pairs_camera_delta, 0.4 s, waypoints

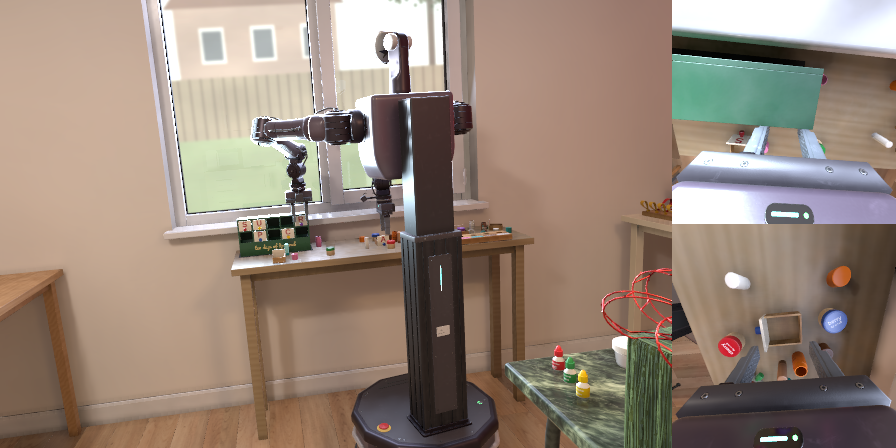R 216 24 2155, 7 98 17, -14 -16 98, 71. L -151 -25 2111, 7 97 24, 99 -10 12, 40. Base. Camera 481, -7 -98 -17

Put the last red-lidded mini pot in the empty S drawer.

R: position x=+60 y=-20 z=+11 rotation rx=+1.1 ry=+10.2 rz=+2.9 | L: position x=+18 y=+7 z=-49 rotation rx=+0.2 ry=+0.4 rz=+0.6 grip=+6 | base forward=+0 left=+0 turn_left=+0.0
